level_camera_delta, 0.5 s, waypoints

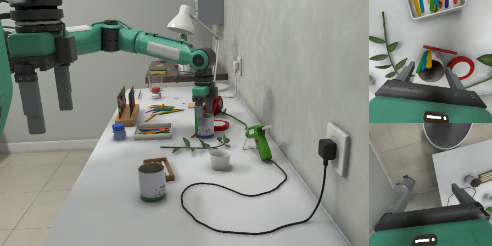R -207 146 532, 0 100 0, 2 0 100, 110. L 57 373 1209, 1 100 0, 37 0 93, 82. Base. Camera 438, -1 30 95, 100 4 0

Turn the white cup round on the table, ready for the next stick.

R500500499 L500500501501500500491 B500500500
